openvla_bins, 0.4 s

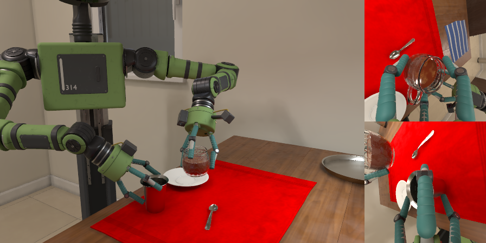R -78 175 801, 78 59 23, -21 58 -78, 82. L 33 105 781, -15 88 -45, -27 -47 -84, 77. Camera 421, 0 -97 -23

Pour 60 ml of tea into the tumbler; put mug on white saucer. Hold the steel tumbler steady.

128 128 128 128 128 128 182 102 128 133 138 155 97 154
